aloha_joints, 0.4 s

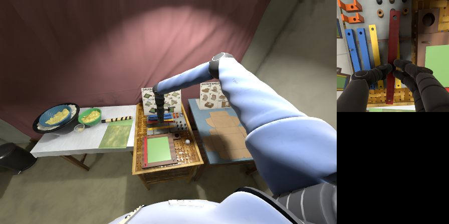R joints 90 15 -124 81 -56 5 -15, 828 -54 111, 0 0 -100, -99 14 0, 2, tips 0 -13 177, 15 11 178, -15 11 178. Torso joints 874. Base. Camera 139 -16 937, 69 -11 -72, -16 -99 0
[1.571, 0.267, -2.164, 1.407, -0.980, 0.082, -0.259, 0.01, 0.000, -0.013, 0.177, 0.015, 0.011, 0.178, -0.015, 0.011, 0.178, 0.874, 0.000, 0.000, 0.000]

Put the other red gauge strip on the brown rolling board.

[1.544, 0.343, -2.097, 1.542, -1.032, -0.017, 0.073, 0.00, 0.000, -0.010, 0.175, 0.015, 0.008, 0.177, -0.015, 0.009, 0.177, 0.874, 0.000, 0.000, 0.000]
